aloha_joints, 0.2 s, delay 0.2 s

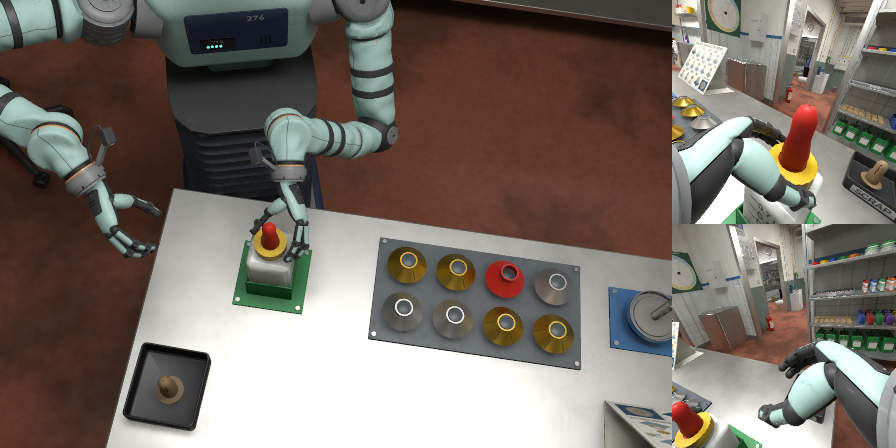R joints 85 96 -73 130 72 -30 116, 495 -179 1093, 16 78 -60, 98 -20 0, 48, tips 12 9 104, 18 69 105, 3 70 105. L joints 35 12 -37 127 21 -111 143, 490 15 969, 54 -62 -57, -75 -66 1, 70, tips 12 2 104, 17 -80 105, 3 -81 105. Torso joints 224. Camera 1024 -20 2186, -41 12 -90, 16 99 5
[0.607, 0.213, -0.642, 2.224, 0.361, -1.944, 2.503, 0.86, 0.012, 0.002, 0.104, 0.017, -0.080, 0.105, 0.003, -0.081, 0.105, 1.492, 1.682, -1.267, 2.267, 1.258, -0.528, 2.030, 0.60, 0.012, 0.009, 0.104, 0.018, 0.069, 0.105, 0.003, 0.070, 0.105, 0.224]

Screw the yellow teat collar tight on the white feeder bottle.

[0.596, -0.007, -0.690, 2.110, 0.113, -2.193, 2.688, 0.87, 0.013, 0.003, 0.104, 0.017, -0.080, 0.105, 0.003, -0.081, 0.105, 1.493, 1.679, -1.266, 2.267, 1.256, -0.532, 2.034, 0.60, 0.012, 0.009, 0.104, 0.018, 0.070, 0.105, 0.003, 0.070, 0.105, 0.223]
